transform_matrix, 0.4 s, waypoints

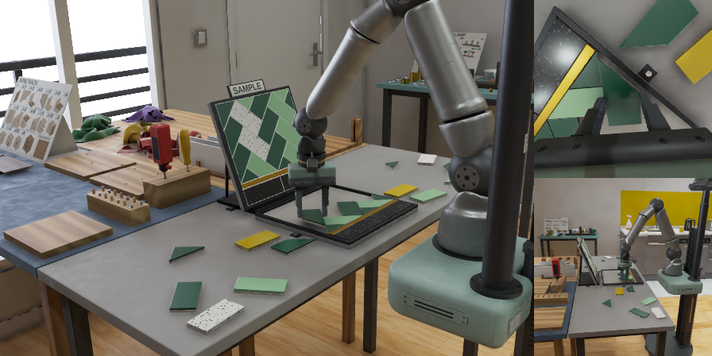R 426 50 50, 0 0 -100, 72 69 0, 50. Base. Camera -408 1122 581, 64 -70 -31, -74 -67 -3
matrix: -0.694 0.720 0.001 0.426 0.720 0.694 -0.004 0.050 -0.003 -0.002 -1.000 0.050; gripper: 0.050
base: 0.000 0.000 0.000

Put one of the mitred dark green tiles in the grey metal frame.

matrix: -0.693 0.721 0.000 0.424 0.721 0.693 -0.004 0.051 -0.003 -0.002 -1.000 0.036; gripper: 0.040
